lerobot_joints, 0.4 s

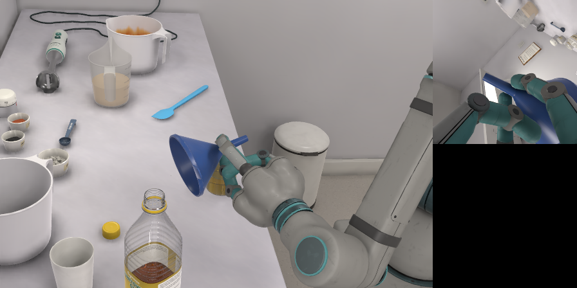R joints -39 -17 35 130 -72 101 47, 395 -63 256, 31 -95 0, 93 30 -22, 29, tips 0 33 120, 17 11 182, -17 10 182. Camera 572 697 776, -16 -82 -55, -99 14 8
{"j1.pos": -38.9, "j2.pos": -17.0, "j3.pos": 34.6, "j4.pos": 130.2, "j5.pos": -72.1, "j6.pos": 100.9, "j7.pos": 46.8, "grip.pos": 16, "thumb_x.pos": 0.0, "thumb_y.pos": 33.3, "thumb_z.pos": 120.3, "index_x.pos": 17.4, "index_y.pos": 10.8, "index_z.pos": 182.4, "middle_x.pos": -16.7, "middle_y.pos": 10.4, "middle_z.pos": 182.2}

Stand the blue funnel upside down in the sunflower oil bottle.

{"j1.pos": -40.0, "j2.pos": -19.3, "j3.pos": 34.5, "j4.pos": 128.4, "j5.pos": -75.6, "j6.pos": 100.6, "j7.pos": 59.0, "grip.pos": 8, "thumb_x.pos": 0.0, "thumb_y.pos": 33.2, "thumb_z.pos": 120.9, "index_x.pos": 11.4, "index_y.pos": 10.2, "index_z.pos": 180.3, "middle_x.pos": -11.3, "middle_y.pos": 9.2, "middle_z.pos": 180.2}
